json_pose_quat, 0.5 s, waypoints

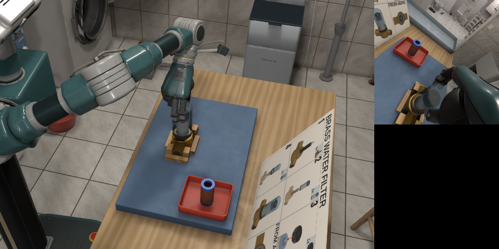R 490 91 171, 1 0 -100, -14 -99 0, 50, tips 16 13 124, 24 78 125, 7 79 125, -10 43 56, -22 42 51. Camera 629 -849 1061, -9 70 -70, 99 15 1
{"arm": {"position": [0.490, 0.091, 0.171], "rotation": [0.001, 0.997, -0.071, 0.006], "gripper": 0.050, "thumb": [0.016, 0.013, 0.124], "index": [0.024, 0.078, 0.125], "middle": [0.007, 0.079, 0.125], "ring": [-0.010, 0.043, 0.056], "little": [-0.022, 0.042, 0.051]}}

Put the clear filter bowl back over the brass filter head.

{"arm": {"position": [0.488, 0.093, 0.168], "rotation": [0.001, 0.999, 0.047, -0.001], "gripper": 0.058, "thumb": [0.015, 0.010, 0.124], "index": [0.024, 0.083, 0.125], "middle": [0.007, 0.084, 0.125], "ring": [-0.010, 0.043, 0.055]}}
